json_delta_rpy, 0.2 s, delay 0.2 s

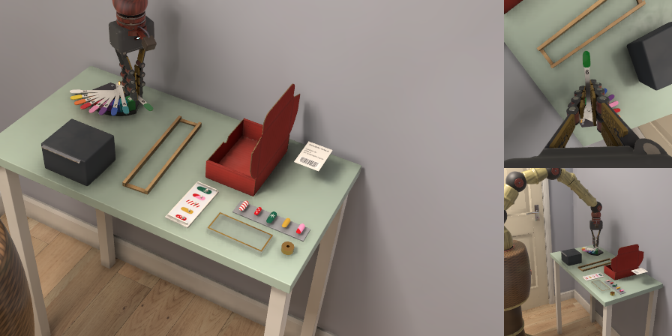R 709 131 110, 0 -1 -100, -96 29 0, 8. Camera -262 -800 1043, 65 39 -66, 57 -82 8

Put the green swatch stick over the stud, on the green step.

{"arm": {"position": {"x": 10.9, "y": 18.0, "z": -16.6}, "rotation": {"roll": 0.1, "pitch": 0.0, "yaw": -0.8}, "grip": 0.00}}
